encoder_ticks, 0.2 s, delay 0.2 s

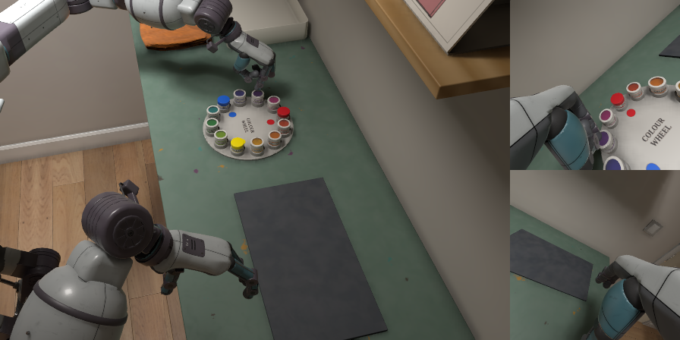R joints 99 60 -34 123 -115 100 -135, 680 -306 228, 0 0 -100, 100 0 0, 119, tips 21 -14 152, 30 130 154, 6 130 155. L joints 120 70 -82 99 71 -59 29, 814 436 73, 1 0 -100, -100 8 -1, 0, tips 30 -54 100, 26 -60 154, 8 -54 93. Torso joints 282. Base. Camera 732 -805 1088, 4 67 -74, 100 -6 0
3174,2731,1664,3442,738,3190,517,119,21,-14,152,30,130,154,6,130,155,3417,2843,1114,3175,2857,1376,2378,0,30,-54,100,26,-60,154,8,-54,93,282,0,0,2048

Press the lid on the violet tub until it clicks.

3177,2726,1660,3438,736,3194,516,119,21,-14,152,30,130,154,6,130,155,3400,2842,1100,3170,2849,1402,2381,0,30,-55,100,26,-59,154,8,-54,93,280,0,0,2048
